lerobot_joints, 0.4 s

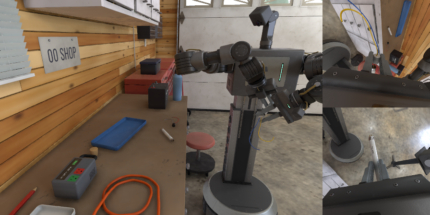R joints 95 35 -77 113 -68 30 24, 433 -76 206, -25 57 -78, 46 78 42, 15. L joints 100 -15 -107 31 -57 68 -52, 575 -155 198, -39 -66 -64, -33 -55 77, 18. Torso joints 750. Camera 1323 -445 492, -93 -12 -34, -13 99 0
{"right_j1.pos": 95.5, "right_j2.pos": 34.9, "right_j3.pos": -77.0, "right_j4.pos": 113.3, "right_j5.pos": -67.7, "right_j6.pos": 30.3, "right_j7.pos": 23.8, "right_grip.pos": 14, "left_j1.pos": 100.0, "left_j2.pos": -14.8, "left_j3.pos": -107.3, "left_j4.pos": 31.3, "left_j5.pos": -57.4, "left_j6.pos": 68.3, "left_j7.pos": -51.8, "left_grip.pos": 16, "t1.pos": 750.2}

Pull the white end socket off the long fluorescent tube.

{"right_j1.pos": 92.6, "right_j2.pos": 42.3, "right_j3.pos": -73.8, "right_j4.pos": 122.3, "right_j5.pos": -65.4, "right_j6.pos": 26.1, "right_j7.pos": 34.9, "right_grip.pos": 8, "left_j1.pos": 100.1, "left_j2.pos": -15.2, "left_j3.pos": -107.6, "left_j4.pos": 31.0, "left_j5.pos": -57.1, "left_j6.pos": 68.5, "left_j7.pos": -51.4, "left_grip.pos": 0, "t1.pos": 750.2}
